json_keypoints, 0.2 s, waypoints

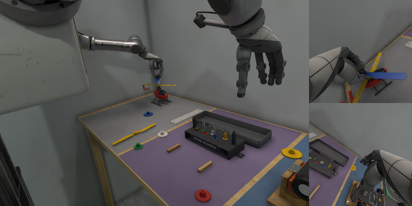R 482 -214 273, 0 0 -100, 100 0 0, 104, tips 9 -10 133, 25 112 135, 7 113 135, -11 113 131. L 676 505 174, 0 0 -100, -99 10 0, 15, tips 16 -33 135, 26 -65 135, 7 -63 136, -10 -43 71. Base. Camera 37 -474 424, 49 80 -34, 83 -55 -12
{"right": {"points": [482.8, -213.7, 393.0, 420.6, -213.9, 273.2, 544.3, -213.8, 272.9], "thumb": [8.8, -10.0, 133.1], "index": [24.9, 112.2, 134.9], "middle": [6.5, 112.7, 135.3], "ring": [-11.4, 113.1, 131.3]}, "left": {"points": [675.8, 505.3, 294.2, 658.7, 506.8, 174.2, 693.2, 503.2, 174.2], "thumb": [15.6, -33.1, 134.6], "index": [25.6, -64.7, 135.4], "middle": [6.6, -63.2, 135.6], "ring": [-10.4, -43.5, 71.2]}, "base": [0.0, 0.0, 0.000]}

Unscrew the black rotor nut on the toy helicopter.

{"right": {"points": [482.6, -213.6, 393.1, 420.5, -213.7, 273.2, 544.2, -213.6, 273.0]}, "left": {"points": [675.4, 505.2, 294.0, 665.5, 505.9, 174.0, 685.4, 503.9, 174.0], "thumb": [17.2, -50.3, 130.1], "index": [24.6, -60.6, 133.9], "middle": [6.6, -59.0, 133.1], "ring": [-10.4, -43.5, 69.2]}, "base": [0.0, 0.2, 0.000]}
